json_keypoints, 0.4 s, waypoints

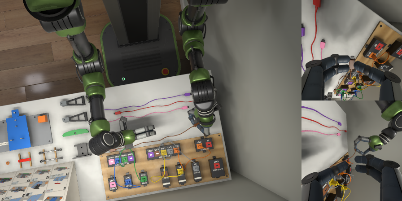R 487 -7 115, -7 97 -25, -7 25 97, 13, tips 0 -16 129, 12 15 130, -12 15 131. L 496 172 83, 24 -16 -96, 93 33 17, 8, tips 0 13 128, 12 -12 130, -12 -12 130. Base. Camera 461 -22 1401, -7 2 -100, 18 98 0
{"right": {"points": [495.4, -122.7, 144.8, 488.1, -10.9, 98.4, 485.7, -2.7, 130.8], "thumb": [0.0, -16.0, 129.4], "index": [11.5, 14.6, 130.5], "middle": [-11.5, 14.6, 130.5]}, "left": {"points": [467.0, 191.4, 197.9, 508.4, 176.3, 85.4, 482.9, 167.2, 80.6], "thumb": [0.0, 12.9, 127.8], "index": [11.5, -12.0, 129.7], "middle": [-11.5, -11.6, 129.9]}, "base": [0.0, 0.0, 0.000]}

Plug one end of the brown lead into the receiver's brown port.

{"right": {"points": [499.6, -114.0, 148.6, 492.3, -2.3, 102.1, 489.9, 6.0, 134.9], "thumb": [0.0, -16.2, 129.5], "index": [11.5, 14.7, 130.7], "middle": [-11.5, 14.8, 130.7]}, "left": {"points": [440.9, 150.2, 209.5, 506.5, 123.4, 112.1, 490.5, 112.8, 106.3], "thumb": [0.0, 6.6, 123.6], "index": [11.5, -6.7, 127.2], "middle": [-11.5, -6.3, 127.3]}}
